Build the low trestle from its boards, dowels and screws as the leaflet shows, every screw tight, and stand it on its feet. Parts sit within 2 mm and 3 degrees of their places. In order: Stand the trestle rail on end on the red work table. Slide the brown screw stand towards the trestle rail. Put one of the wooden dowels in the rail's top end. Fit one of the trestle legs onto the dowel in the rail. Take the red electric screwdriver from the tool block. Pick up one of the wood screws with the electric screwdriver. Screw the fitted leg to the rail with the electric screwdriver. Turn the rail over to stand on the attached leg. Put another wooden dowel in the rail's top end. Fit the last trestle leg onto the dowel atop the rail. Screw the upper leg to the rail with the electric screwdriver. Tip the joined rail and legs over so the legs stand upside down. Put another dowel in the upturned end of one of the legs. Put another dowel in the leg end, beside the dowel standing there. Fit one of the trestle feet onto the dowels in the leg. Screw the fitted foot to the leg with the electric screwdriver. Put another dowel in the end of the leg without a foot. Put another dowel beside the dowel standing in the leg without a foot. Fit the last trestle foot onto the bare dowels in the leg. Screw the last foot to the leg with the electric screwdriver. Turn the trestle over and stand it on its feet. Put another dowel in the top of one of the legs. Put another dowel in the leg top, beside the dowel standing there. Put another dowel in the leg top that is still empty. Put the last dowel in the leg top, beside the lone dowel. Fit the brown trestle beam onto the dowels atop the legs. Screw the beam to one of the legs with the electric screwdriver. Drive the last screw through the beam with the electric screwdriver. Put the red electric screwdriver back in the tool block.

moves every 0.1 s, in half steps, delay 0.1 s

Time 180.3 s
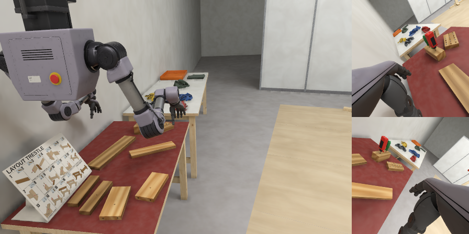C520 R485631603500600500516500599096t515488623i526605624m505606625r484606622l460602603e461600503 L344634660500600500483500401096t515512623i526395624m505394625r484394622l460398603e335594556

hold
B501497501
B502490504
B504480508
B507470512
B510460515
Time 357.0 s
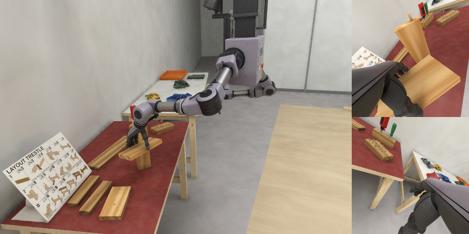C520 R563667734500600500423500564096t515488623i526605624m505606625r484606622l460602603e657611687 L442639538519598489569479431094t515495626i527386618m505387621r483387618l460395602e524573497

L490396531504526499500
L493396539504526501500
L496408554506524504500
L496418572509524507500
L498444588510522509500
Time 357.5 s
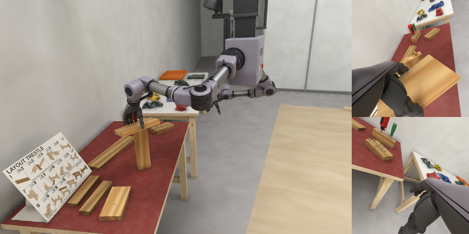C520 R563667734500600500423500564096t515488623i526605624m505606625r484606622l460602603e657611687 L439612547516598488551481416094t516495626i527386618m505386621r483387618l460395602e516569500

L497464599509520512500
L500484596509514512500t502454491i499521505m500517503r500510503
L502492582509512512500
L501498557507508508500i499521505r500510503
L500498536504506505500i499520506
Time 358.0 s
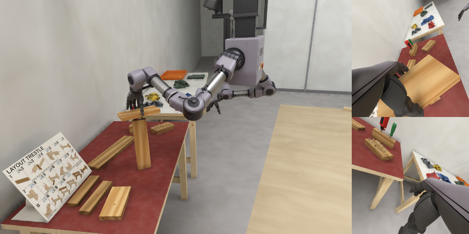C520 R563667734500600501424500564096t515488623i526605624m505606625r484606622l460602603e657611687 L439604570505600493538492408094t516495626i527386618m505387621r483388618l460395602e509586515

L500500517i499520506
Li499520506
Li499520505
Lt502454491i499520505
Li499520505
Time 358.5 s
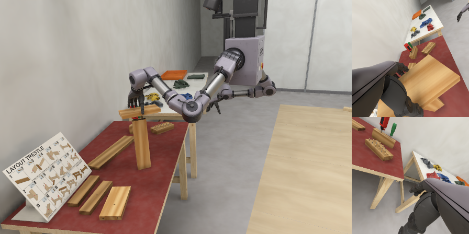C520 R563667734500600500423500564096t515488623i526605624m505606625r484606622l460602603e657611687 L439604575503600495536494407094t516495626i527386618m505386621r483387618l460395602e507590520

Li499520505
Li499520505
Li499519505
Li499519505
L503500501i499519505
L503504501501502502500i499519505
L503508501i499519505
L502510499i499519505r500511503
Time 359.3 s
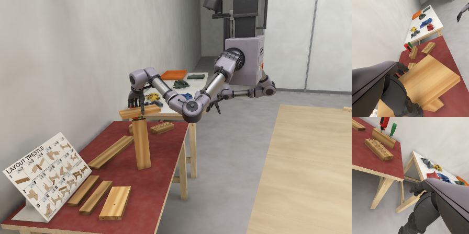C520 R563667734500600500423500564096t515488623i526605624m505606625r484606622l460602603e657611688 L439604575502600495536495407094t515495626i527386618m505386621r483387618l460395602e508590519

L500510500i499519505
L500508500t503454491i499519505
L498506501i499519505
L500504500i500519505r500511503
L500506500i500519505r500511503
